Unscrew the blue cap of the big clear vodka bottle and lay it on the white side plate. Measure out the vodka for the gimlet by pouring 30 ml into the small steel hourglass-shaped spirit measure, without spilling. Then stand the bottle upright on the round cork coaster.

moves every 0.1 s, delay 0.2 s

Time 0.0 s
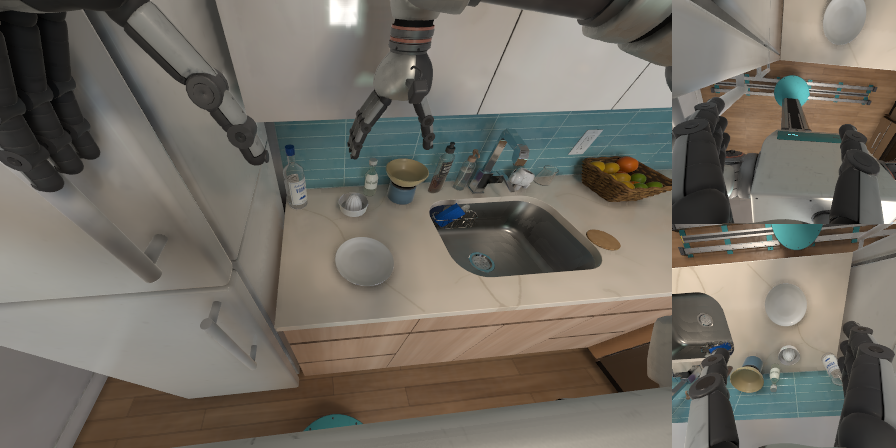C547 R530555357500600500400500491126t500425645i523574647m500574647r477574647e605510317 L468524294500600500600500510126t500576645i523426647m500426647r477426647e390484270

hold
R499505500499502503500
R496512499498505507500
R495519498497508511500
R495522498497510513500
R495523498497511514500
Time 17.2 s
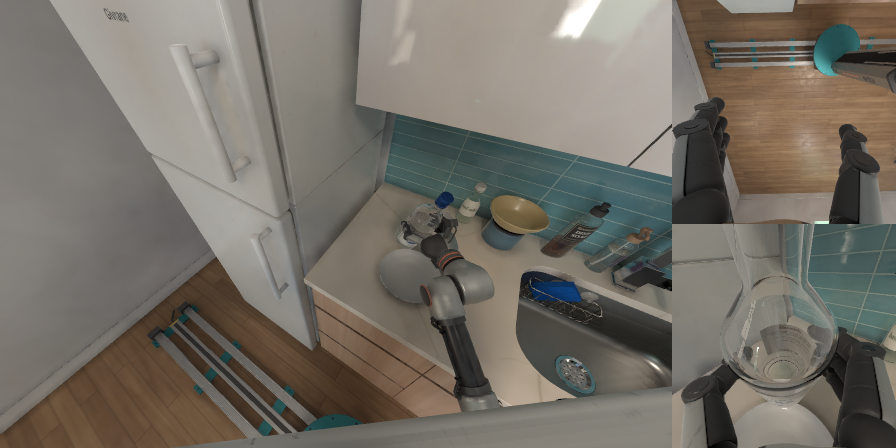C547 R567626366486518597599500514071t500453645i523538647m500542647r477541646e576646230 L378564264501600499576499435126t500576645i523426647m500426647r477426647e361529186

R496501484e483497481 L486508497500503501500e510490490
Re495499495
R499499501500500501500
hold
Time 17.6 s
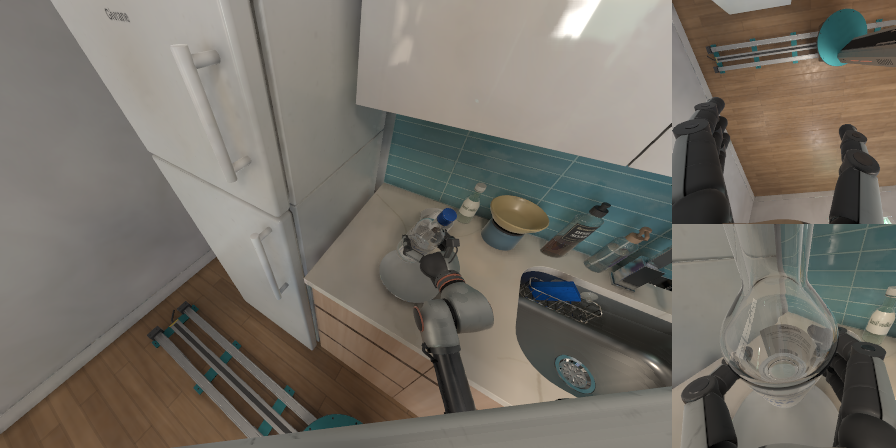C547 R565627357490517598600500510071t500453645i523538647m500542647r477541646e569644221 L371568262500600500571499430126t500576645i523426647m500426647r477426647e366525180

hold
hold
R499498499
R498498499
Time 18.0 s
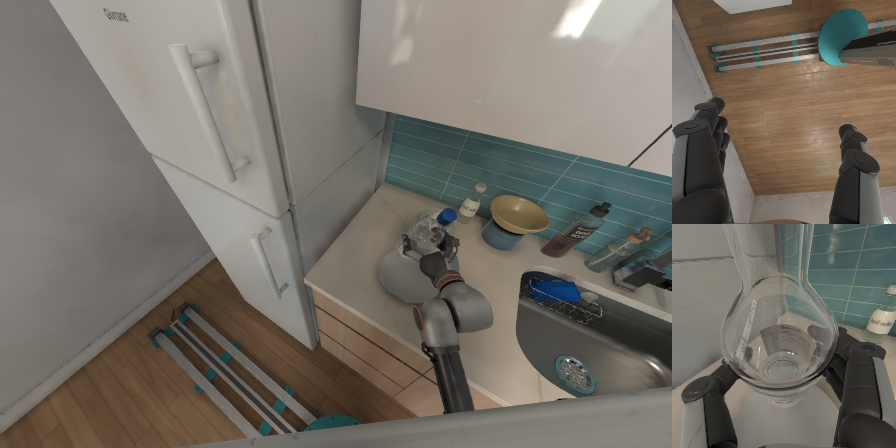C547 R565627357490518598600500510071t500453645i523538647m500542647r477541646e568644221 L371568262500600500572500430126t500576645i523426647m500426647r477426647e366524180

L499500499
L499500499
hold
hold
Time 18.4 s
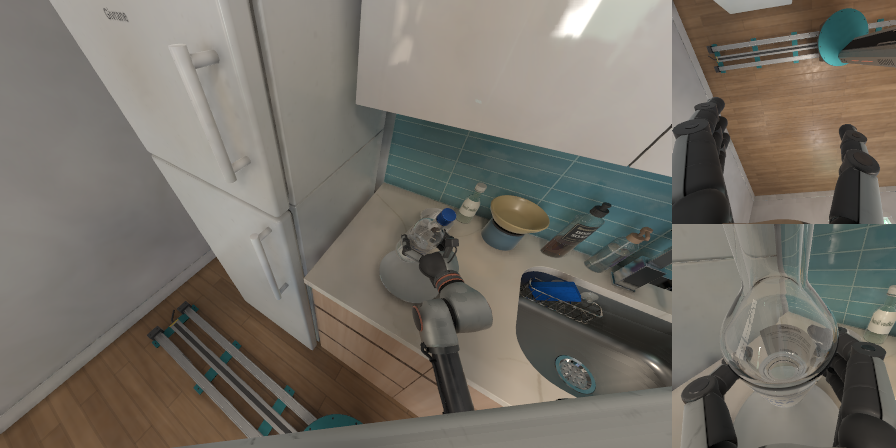C547 R565627357490518598600500510071t500453645i523538647m500542647r477541646e568644220 L371568262500600500572500430126t500576645i523426647m500426647r477426647e366524180

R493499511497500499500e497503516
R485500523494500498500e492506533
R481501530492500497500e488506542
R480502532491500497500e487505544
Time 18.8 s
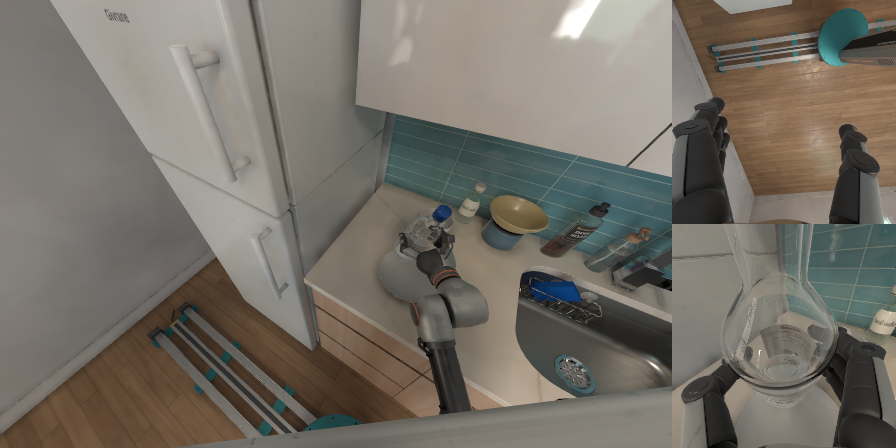C547 R563627361491521597600500510071t500453645i523538647m500542647r477541646e567645224 L371568262500600500572500430126t500576645i523426647m500426647r477426647e366525180

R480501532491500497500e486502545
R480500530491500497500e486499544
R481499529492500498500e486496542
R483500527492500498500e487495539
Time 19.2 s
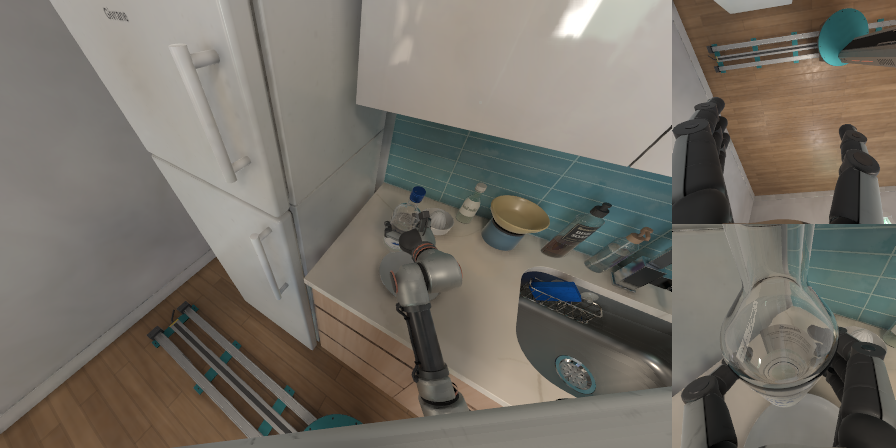C547 R554629375492534594599496510071t500453645i523538647m500542647r477541646e562647242 L371568262500600500572500430126t500576645i523426647m500426647r477426647e366524180

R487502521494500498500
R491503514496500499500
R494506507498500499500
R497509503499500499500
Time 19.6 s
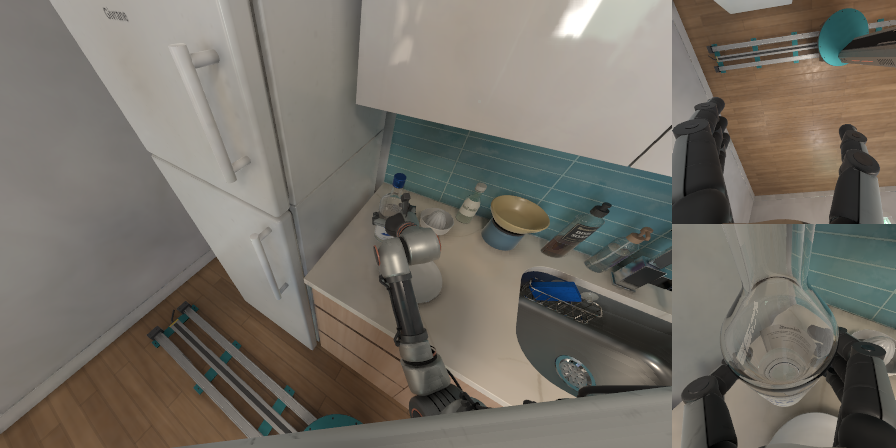C547 R547631386493545589599494510071t500453645i523538647m500542647r477541646e555644260 L371568262500600500572500430126t500576645i523426647m500426647r477426647e366524179

R499511501
R500511500
R499511499
R499511499t500527496i500489499m500483498r500484498
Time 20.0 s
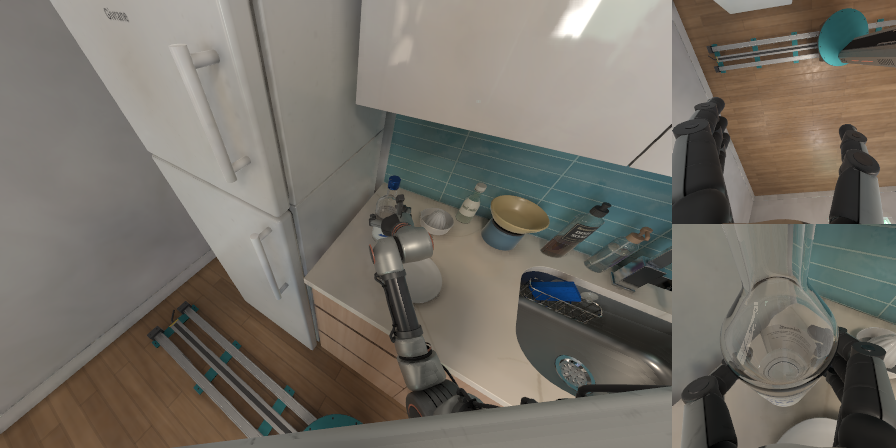C547 R546636388494546589599493510071t500453645i523538647m500542647r477541646e554644260 L371568262500600500572500430126t500576645i523426647m500426647r477426647e366524180

R500506499t500509500i500496500m500494500r500495500
Rt500499500i500501500m500501500r500501500
R500499498t500499500i500501500m500501500r500501500
Rt500499500i500502500m500502500r500502500
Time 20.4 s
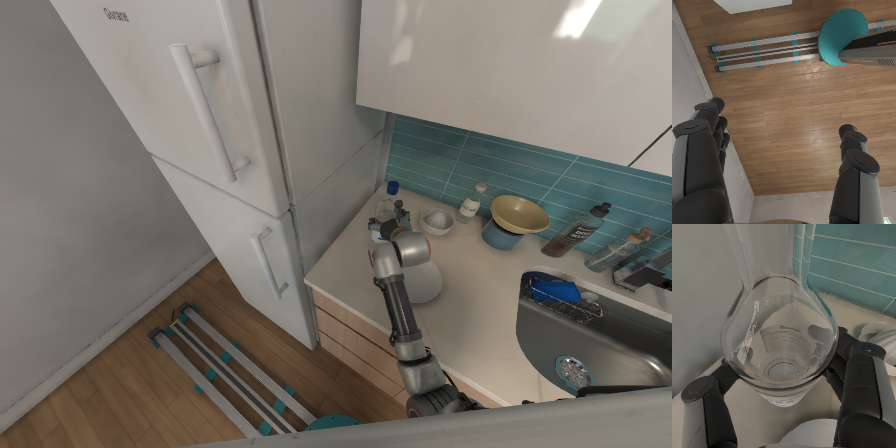C547 R546639388494545589599493510074t500451645i523539647m500543647r477542647e554645259 L371568262500600500572500430126t500576645i523426647m500426647r477426647e366524180

R499500499499500500500t500498500i500502500m500502500r500502500
Rt500495500i500507500m500506500r500507500
Rt500489500i500517499m500512499r500512500
Rt500489500i500521498m500515499r500513500
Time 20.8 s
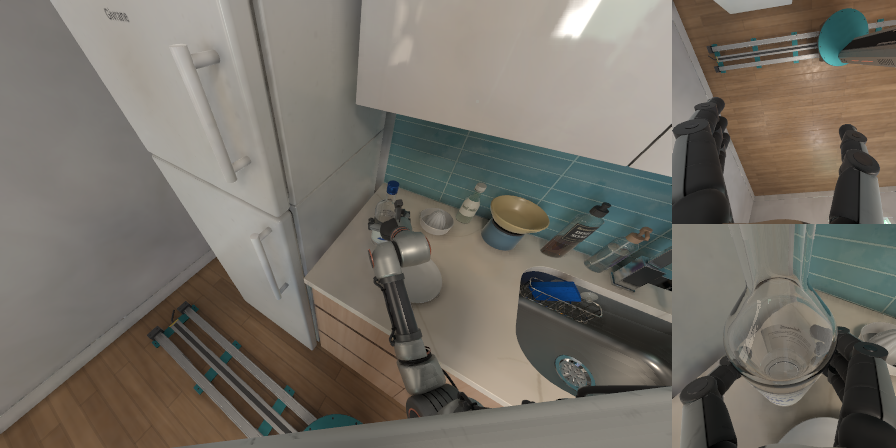C547 R546639388494546589599493510080t500449645i523543647m500547647r477546647e554645259 L371568262500600500572500430126t500576645i523426647m500426647r477426647e366524180

Rt500494500m500510500
Ri500504500m500503500r500504500
Ri500498501
Ri500496501m500498500
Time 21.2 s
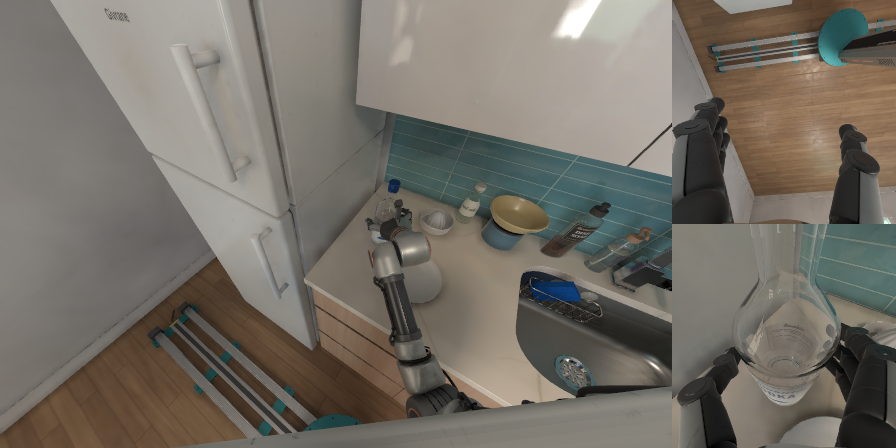C547 R546639388494546589599493510102t500441645i523562646m500560647r477558647e554645259 L371568262500600500572500430126t500576645i523426647m500426647r477426647e366525180

hold
hold
hold
hold
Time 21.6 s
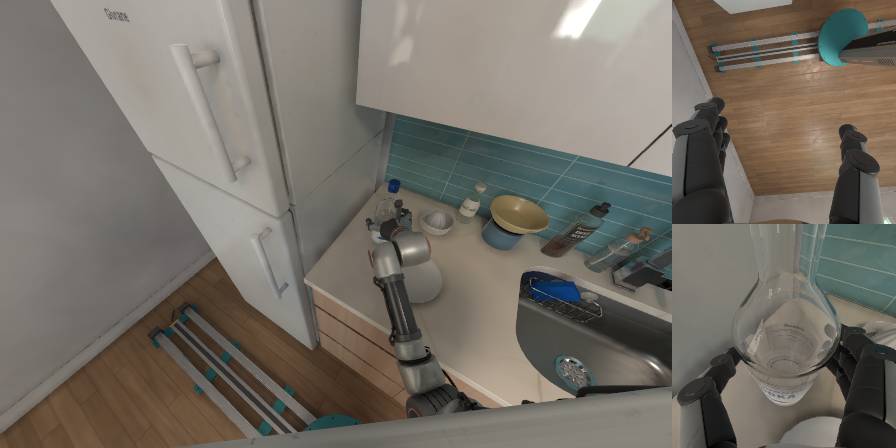C547 R546639388494546589599493510100t500441645i523558647m500558646r477558647e554645259 L371568262500600500572500430126t500576645i523426647m500426647r477426647e366524180

R501500500
R501500501
R501500501
hold
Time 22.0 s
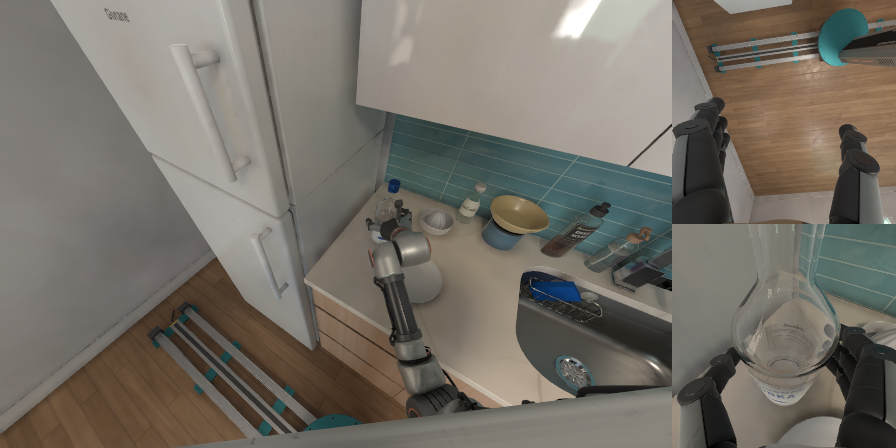C547 R546639388494546589599493510100t500440645i523558647m500558647r477558647e554645259 L371568262500600500572500430126t500576645i523426647m500426647r477426647e366524180

hold
R500501500504500501500
R500502500508500503500
R501503499510500503500
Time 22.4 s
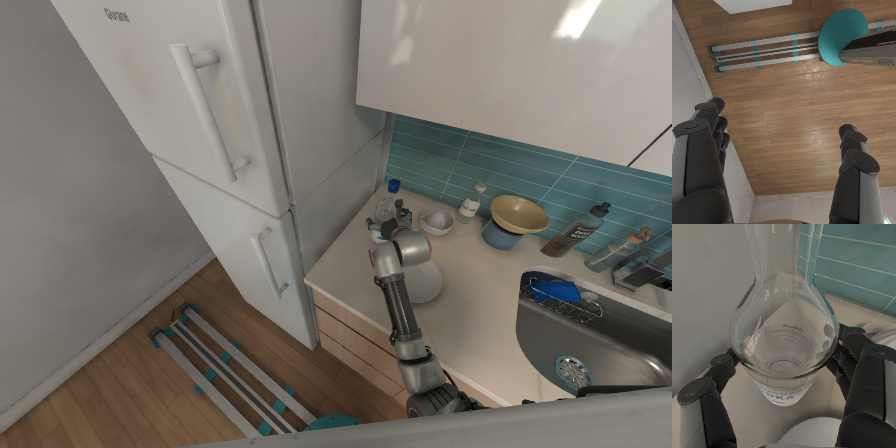C547 R546639388494544590599494510100t500440645i523558647m500558647r477558647e554645258 L371568262500600500572500430126t500576645i523426647m500426647r477426647e366524180

R501503499511500503500
R500503499511499504500
R500503499510499504500
R501503500510500503500
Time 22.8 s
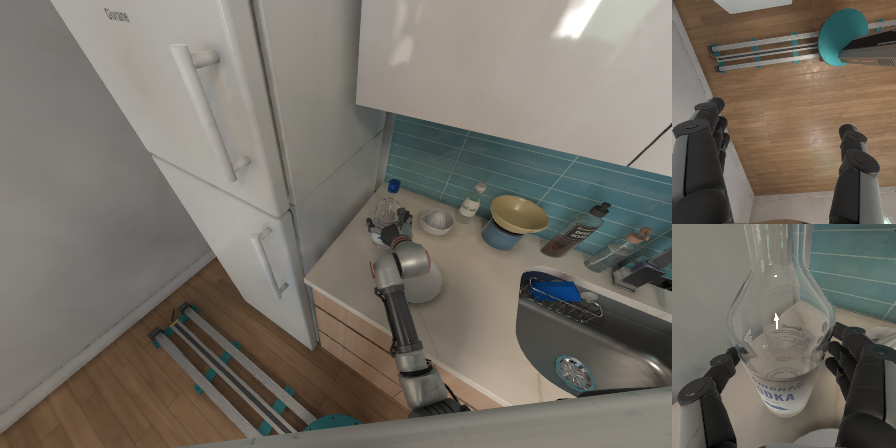C547 R546640388491529595599498510100t500440645i523558647m500558647r477558647e554645252 L371568262500600500572500430126t500576645i523426647m500426647r477426647e366524180

R501503500509500502500
R500502499505500501500
hold
hold
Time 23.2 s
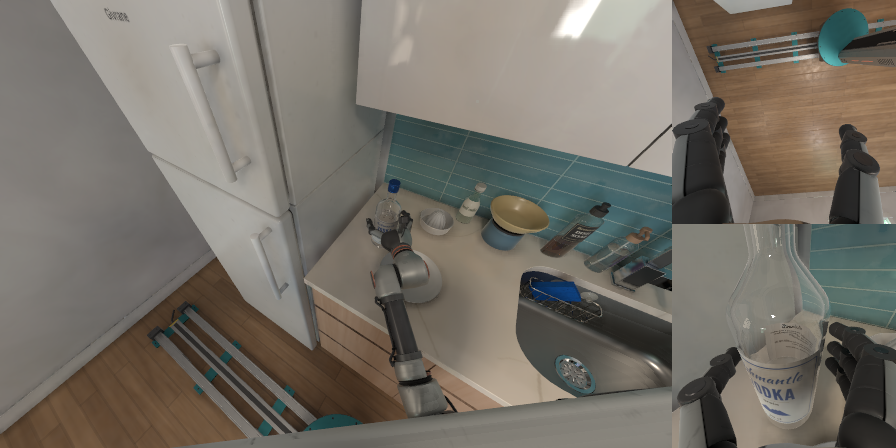C547 R547641388490518598599500510100t500440645i523558647m500558647r477558647e552645248 L371568262500600500572500430126t500576645i523426647m500426647r477426647e366524180

Rt500502500i500497500m500497500r500498500
Rt500504500i500495500m500495500r500496500
Ri500495500m500495500r500496500
Rt500504500i500495500m500495500r500496500
Ri500495500m500495500r500495500
Rt500503500i500495500m500495500
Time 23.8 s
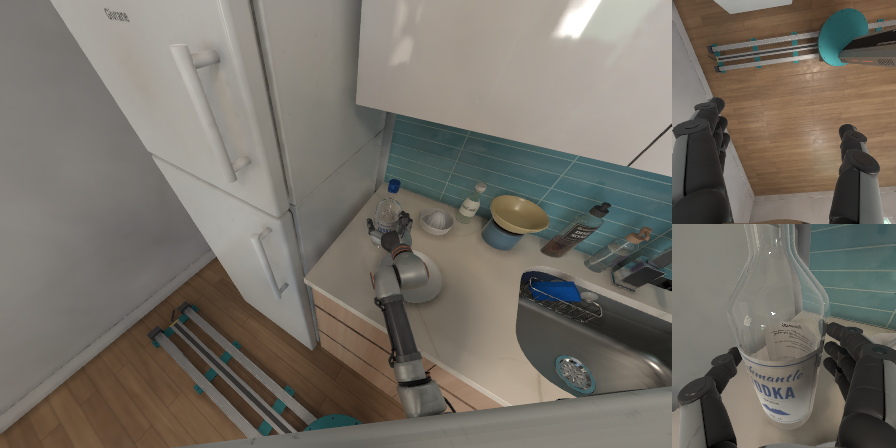C547 R547641388490517598599500510094t500443645i523554647m500554646r477555647e552645248 L371568262500600500572500430126t500576645i523426647m500426647r477426647e366524180

Rt500503500i500495500m500495500r500495500
Rt500504500i500495500m500495500r500495500
Rt500504500i500495500m500495500r500495500
Rt500504500i500495500m500495500r500495500
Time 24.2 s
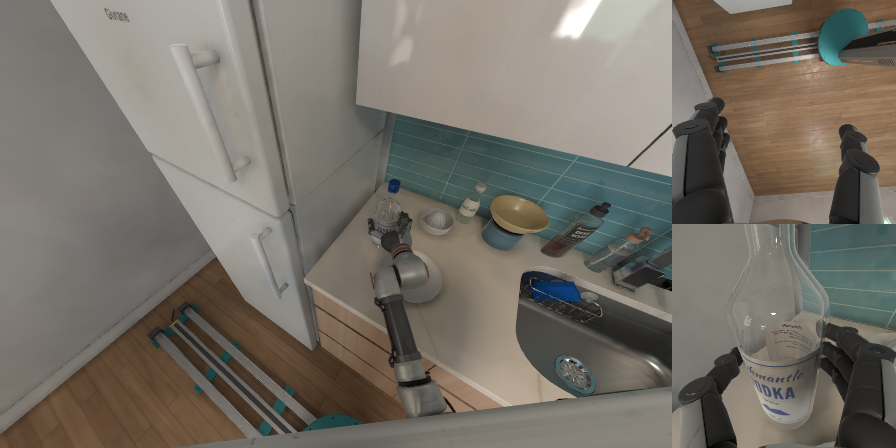C547 R547641388490517598599500510084t500446645i523548646m500548646r477549647e552645248 L371568262500600500572500430126t500576645i523426647m500426647r477426647e366524180

Rt500504500i500495500m500499500r500495500
Rt500504500i500500501r500495500
Rt500505500i500501500r500500499
Rt500506500i500496500m500496500r500497500
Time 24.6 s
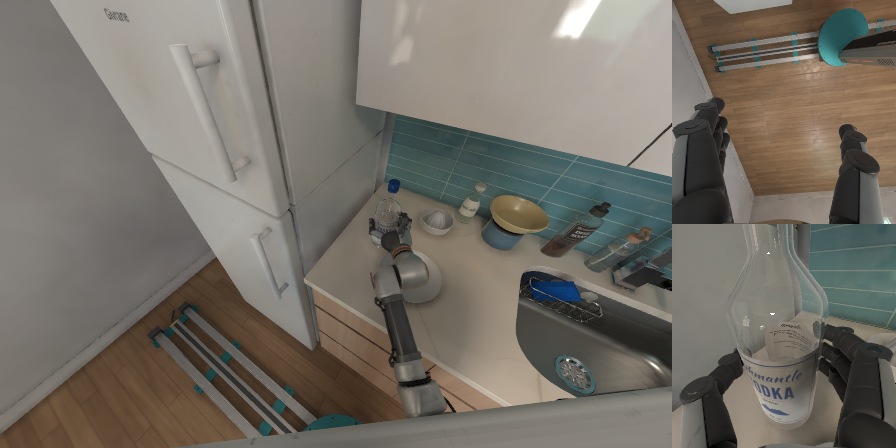C547 R547641388490517598599500510078t500450645i523544647m500546646r477545647e552645248 L371568262500600500572500430126t500576645i523426647m500426647r477426647e366524180

Rt500519499i500488499m500488500r500489500
Rt500531495i500482498m500481498r500481498
Rt500534494i500481498m500480498r500480498
Rt500536492i500480497m500479497r500479497
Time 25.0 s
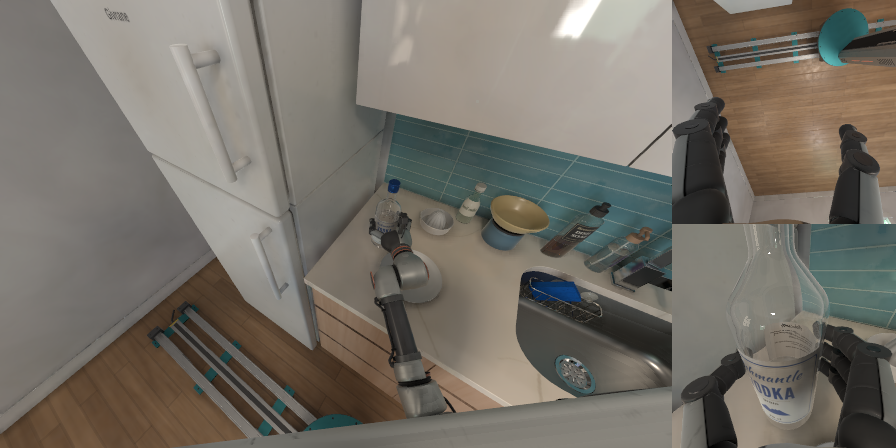C547 R547641388490517598599500510074t500453645i523543647m500545647r477544647e552645248 L371568262500600500572500430126t500576645i523426647m500426647r477426647e366524180

hold
hold
R500488500i500480497e505501502
R500475499e507501505
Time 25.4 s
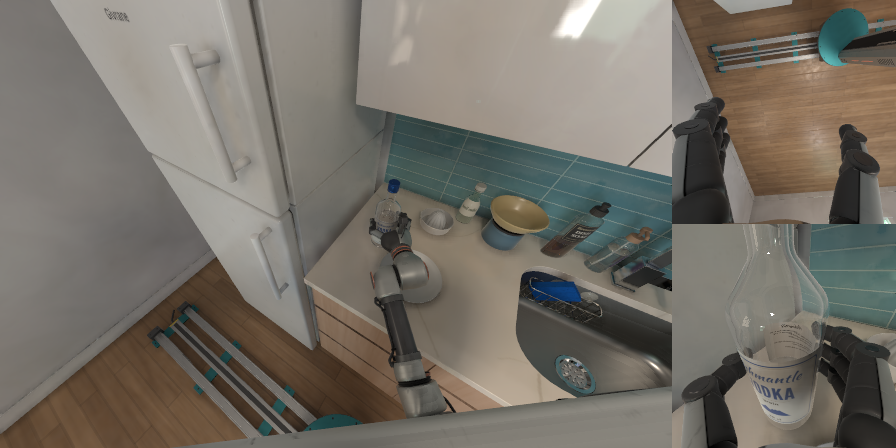C547 R547641388490518598599500510073t500454645i523543647m500544646r477543646e552645248 L371568262500600500572500430126t500576645i523426647m500426647r477426647e366524180

R502468497e507500505
R504469493e508501502
R509477484e512502492
R514487474e516503480
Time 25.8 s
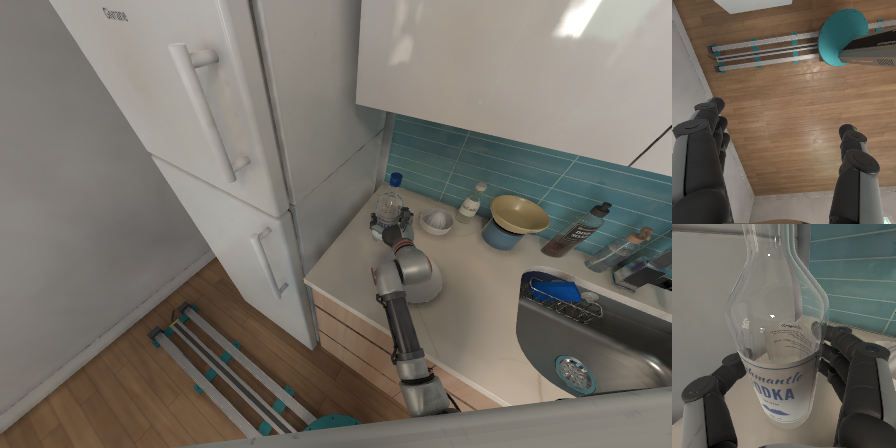C547 R547632387490518598599500510073t500454645i523543647m500544646r477543647e555646249 L371568262500600500572500430126t500576645i523426647m500426647r477426647e366524180

R519493467e519502470
R521496463501500501500e521501465
R523498462e522499462
R522498462e521497462
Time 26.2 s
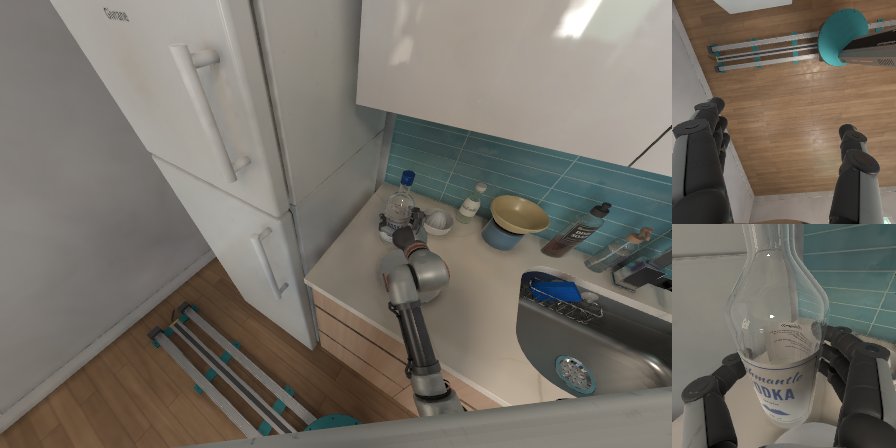C547 R554627375490518598599500510073t500454645i523543647m500544646r477543647e563647237 L371568262500600500572500430126t500576645i523426647m500426647r477426647e366525180

R520497466e519494464
R517498472e516494470
R510498483500501500500e509496482
hold
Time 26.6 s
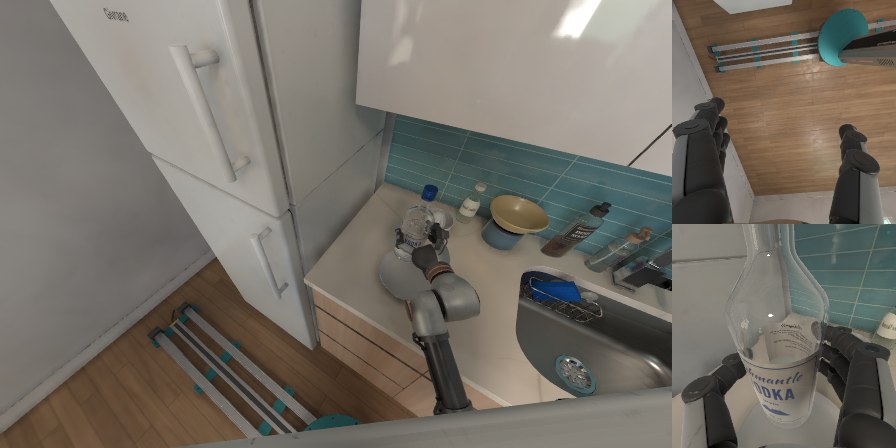C547 R562627362490517598599501510073t500454645i523543647m500544646r477543647e570645225 L371568262500600500572500430126t500576645i523426647m500426647r477426647e366525180

hold
hold
R499499500
hold
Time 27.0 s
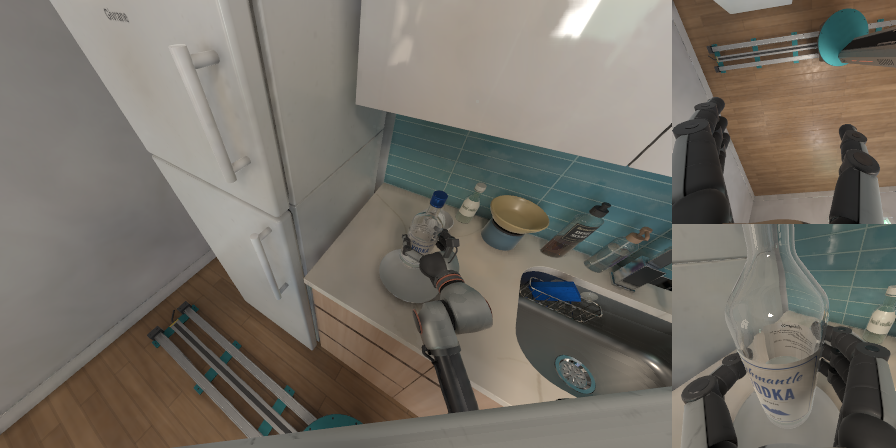C547 R565627357491517598600501509073t500454645i523543647m500544646r477543647e572644220 L371568262500600500572500430126t500576645i523426647m500426647r477426647e366524180

hold
R500499498
hold
hold
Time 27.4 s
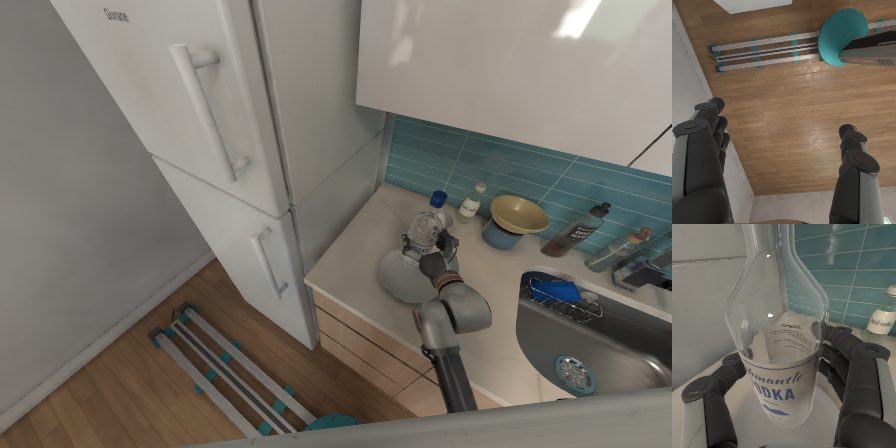C547 R565627357491517598600501509073t500454645i523543647m500544646r477543647e572644220 L371568262500600500572500430126t500576645i523426647m500426647r477426647e366524180

hold
B499498498
B493491495
B485481490
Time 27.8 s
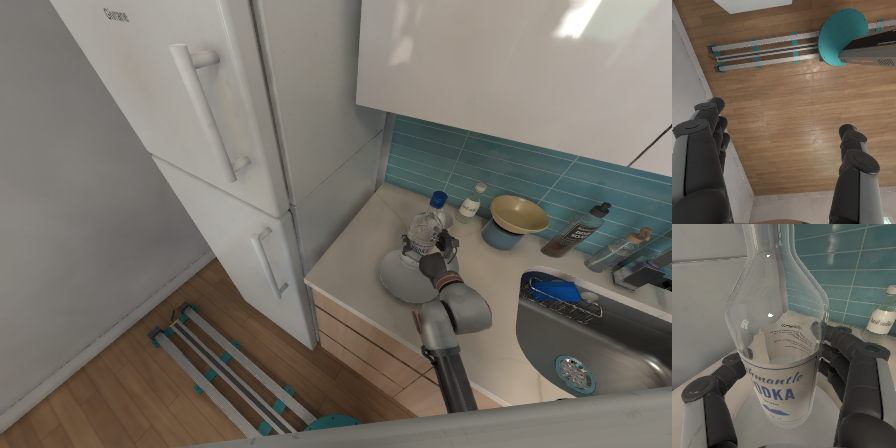C547 R565627357491517598600500509073t500454645i523543647m500544646r477543647e572644220 L371568262500600500572500430126t500576645i523426647m500426647r477426647e366524180

B478471484
B472463479
B468456476
B465452473
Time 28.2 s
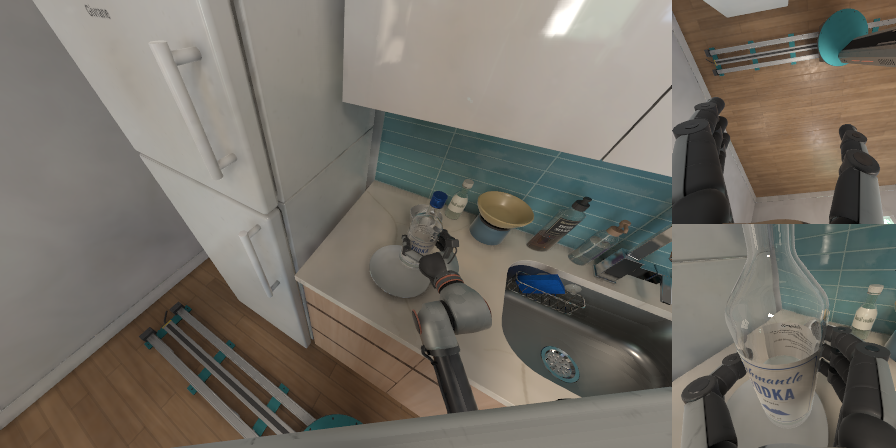C547 R566627357491517598600500509073t500454645i523543647m500544646r477543647e574644219 L371568262501600499572499430126t500576645i523426647m500426647r477426647e367524179

B465449472
B467448472
B469450474
B472453476
